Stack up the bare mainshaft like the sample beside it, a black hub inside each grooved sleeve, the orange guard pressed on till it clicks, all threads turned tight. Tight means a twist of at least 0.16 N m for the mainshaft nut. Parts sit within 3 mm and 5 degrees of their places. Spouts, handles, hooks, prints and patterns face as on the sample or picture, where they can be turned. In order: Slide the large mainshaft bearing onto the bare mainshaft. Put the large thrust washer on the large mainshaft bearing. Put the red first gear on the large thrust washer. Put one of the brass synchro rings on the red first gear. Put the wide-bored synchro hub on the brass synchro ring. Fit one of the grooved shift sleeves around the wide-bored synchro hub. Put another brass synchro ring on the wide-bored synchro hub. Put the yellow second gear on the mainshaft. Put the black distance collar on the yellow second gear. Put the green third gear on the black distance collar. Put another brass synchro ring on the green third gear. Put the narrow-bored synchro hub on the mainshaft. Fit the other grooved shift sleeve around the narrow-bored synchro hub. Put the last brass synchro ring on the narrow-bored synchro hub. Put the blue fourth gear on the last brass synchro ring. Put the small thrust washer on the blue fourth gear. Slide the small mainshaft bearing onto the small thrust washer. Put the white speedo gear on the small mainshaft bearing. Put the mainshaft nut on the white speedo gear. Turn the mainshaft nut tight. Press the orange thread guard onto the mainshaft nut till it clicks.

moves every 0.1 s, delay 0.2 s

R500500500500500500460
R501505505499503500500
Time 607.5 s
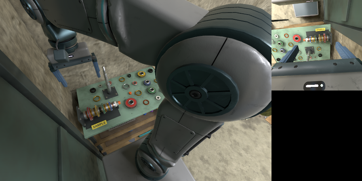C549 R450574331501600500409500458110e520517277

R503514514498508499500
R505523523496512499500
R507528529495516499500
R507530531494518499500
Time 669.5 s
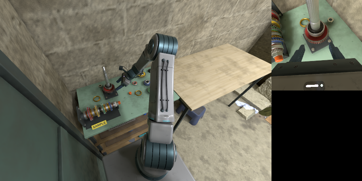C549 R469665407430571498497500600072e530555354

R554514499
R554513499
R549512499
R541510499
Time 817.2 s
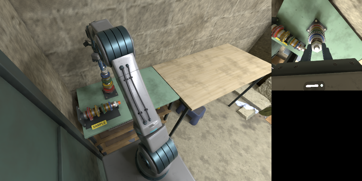C549 R447620407501600500531500595029e484540330

hold
R500500500500487500500
R500500500500466500500
R500500500500453500500
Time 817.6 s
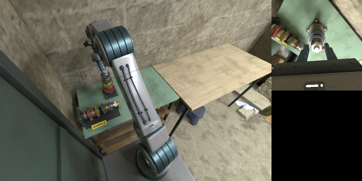C549 R447621407501600500529500596045e485540330

R501499500500450500500
R500499500500449500500
R500500500500449500500
R500500500500449500500
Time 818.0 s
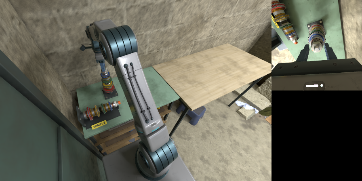C549 R447621407501600500462500592045e489540332

R500500500500450500500
R500500500500450500500
R500500500500449500500e512501507
R501500500500449500500
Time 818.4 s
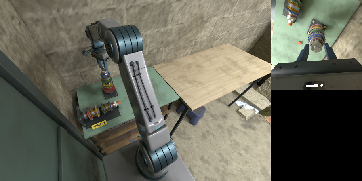C549 R447621407501600500409501541045e492540334

R501500500500449500500
R500500500501450500500
R500500500501450500500
R500499500500449500500
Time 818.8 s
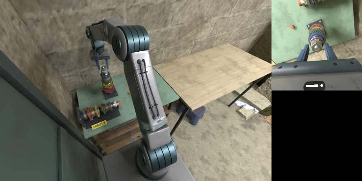C549 R447621407500600500406500466045e497541337

R500500500500449499500
R500500500500450499500
R500500500500450500500
R500500500500449500500e512505509
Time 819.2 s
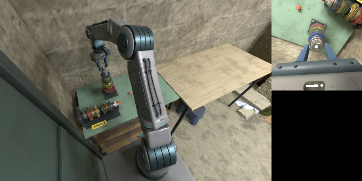C549 R447621407501600500455500411045e501542340

R500500500500449500500
R500500500500449500500
R500500500500450500500
R500500500501463500500
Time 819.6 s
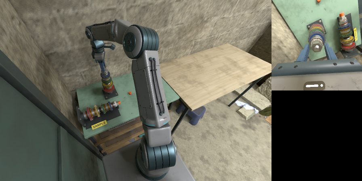C549 R447621407500600500529500404045e505544343

R500500500501483500500
hold
hold
R500500500500500500470
